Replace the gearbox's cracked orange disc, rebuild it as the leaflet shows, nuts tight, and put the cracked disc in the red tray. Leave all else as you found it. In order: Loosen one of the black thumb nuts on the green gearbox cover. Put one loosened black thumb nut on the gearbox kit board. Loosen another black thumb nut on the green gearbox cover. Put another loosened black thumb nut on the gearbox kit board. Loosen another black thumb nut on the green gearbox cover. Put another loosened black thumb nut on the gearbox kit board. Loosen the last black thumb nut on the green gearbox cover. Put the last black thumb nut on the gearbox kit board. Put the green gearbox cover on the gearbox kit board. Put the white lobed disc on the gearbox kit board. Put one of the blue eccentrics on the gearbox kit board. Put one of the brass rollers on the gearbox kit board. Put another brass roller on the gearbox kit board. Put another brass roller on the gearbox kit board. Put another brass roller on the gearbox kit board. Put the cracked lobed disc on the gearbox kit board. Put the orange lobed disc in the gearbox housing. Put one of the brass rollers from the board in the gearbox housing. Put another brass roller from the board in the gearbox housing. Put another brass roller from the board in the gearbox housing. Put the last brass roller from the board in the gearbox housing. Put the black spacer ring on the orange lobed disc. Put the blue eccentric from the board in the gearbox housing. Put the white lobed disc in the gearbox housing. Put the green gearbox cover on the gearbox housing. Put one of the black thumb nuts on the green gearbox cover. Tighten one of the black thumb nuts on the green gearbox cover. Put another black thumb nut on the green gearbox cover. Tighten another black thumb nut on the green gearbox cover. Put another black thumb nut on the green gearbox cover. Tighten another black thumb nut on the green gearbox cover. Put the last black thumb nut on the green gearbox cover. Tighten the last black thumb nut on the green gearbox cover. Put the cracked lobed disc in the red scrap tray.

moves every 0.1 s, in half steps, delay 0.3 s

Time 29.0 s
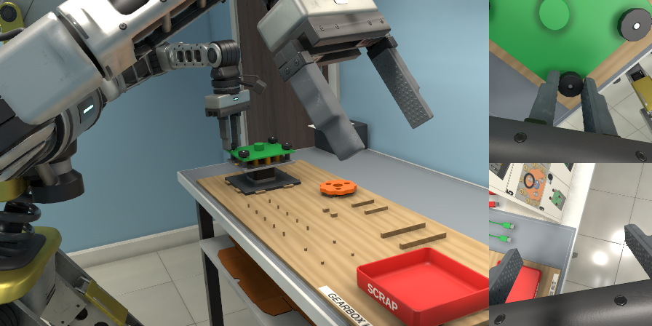C516 R531528347541583462432500426110e449516346 L488573536500600500468500405025e439520589

L500500500500380500500
L500500500500380500500e500494498
L500500500500378500500
L500500500500378500500e498490498
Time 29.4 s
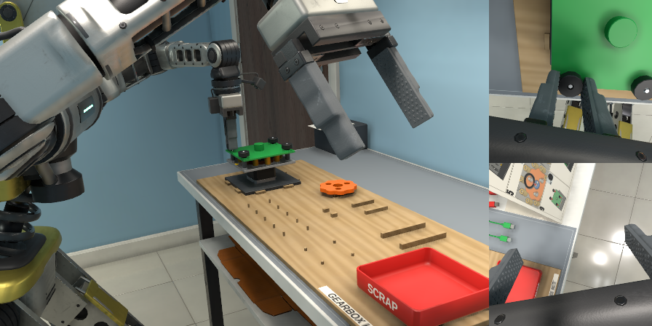C516 R531528347541583462432500426110e449516346 L488573536500600500543500410025e438520589

L500500500500380500500
L500500500500380502500
L500500500500388500500
L500500500500428500500
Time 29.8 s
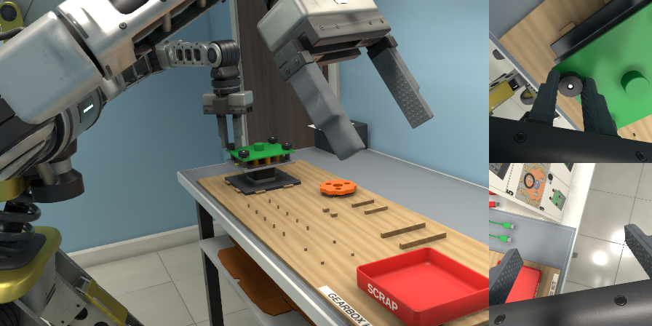C516 R531528347541583462432500427110e449516346 L488573536500600500599500487025e438518588

Le500492498
hold
L500500500500500500500
hold
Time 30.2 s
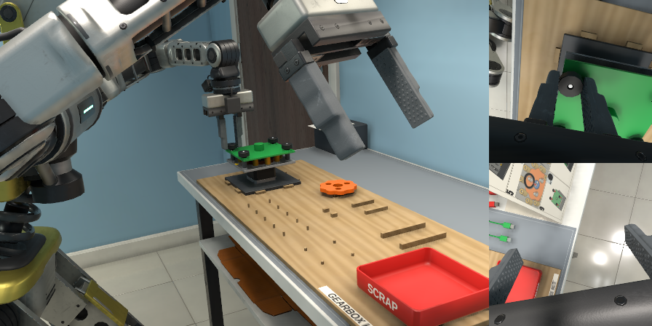C516 R531528347541583462432500427110e449516346 L488573536500600499592500540025e438517588

L500500500500500500514
L500500500500504500509
L500500500500516500500
L500500500500556500500
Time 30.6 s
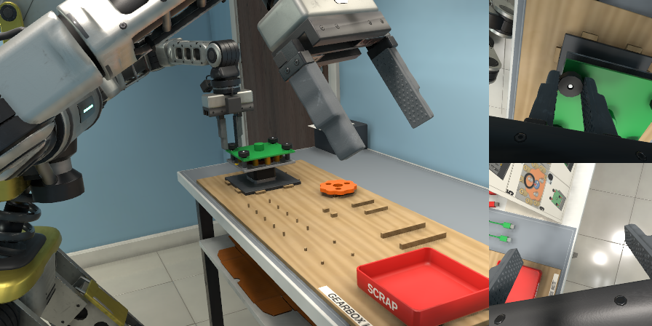C516 R531528347541583462432500426110e449516346 L488573536500600500592500540039e438517588

L500500500500596500500
L500500500500616500500
L500500500500620500500e500500500
L500500500500620500500
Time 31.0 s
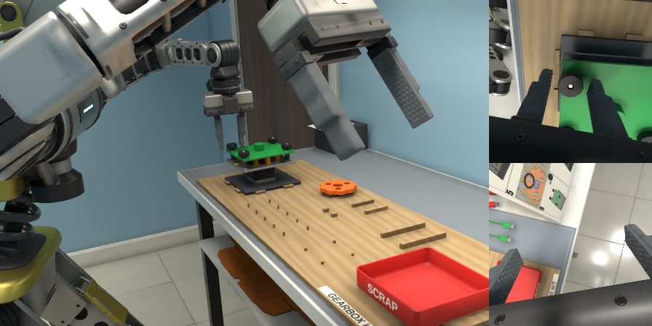C516 R531528347541583462432500427110e449516346 L488573536500600500600500492034e438518589

L500500500500618500500
L500500500500618500500
L500500500500620500500e502504500
L500500500500620500500
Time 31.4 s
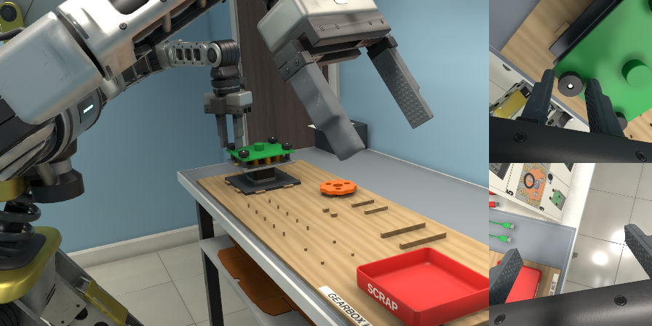C516 R531528347541583462432500427110e449516346 L488573536500600500557500418034e438519589

L500500500500620500500
L500500500500620500500e500500500
L500500500500620500500
L500500500500618500500
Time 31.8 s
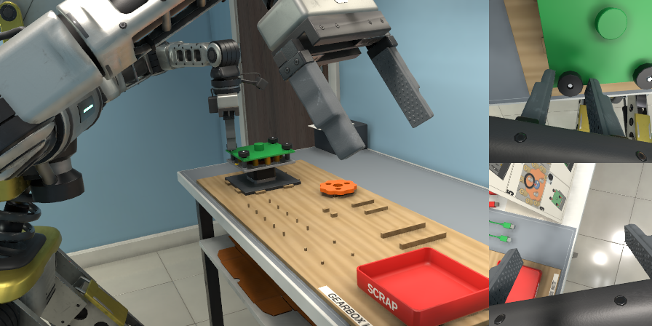C516 R531528347541583462432500426110e449516346 L488573536500600500473500404034e439520589

L500502500500618500500
L500500500500620500500e500504502
L500500500500620500500
L500500500500620500500
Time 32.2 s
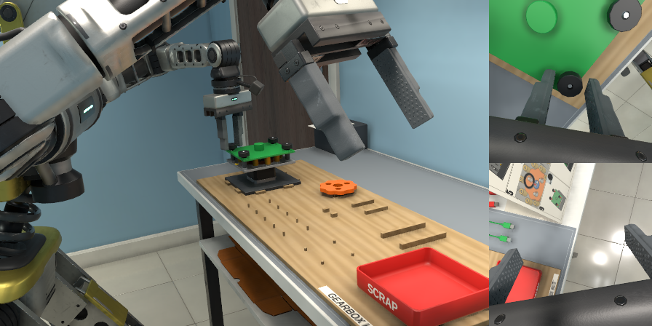C516 R531528347541583462432500427110e449516346 L488573536500600500409500459034e439521589

L500500500500620500500e500502500
L500500500500620500500
L500498500500618500500
L500500500498618500500e500502500
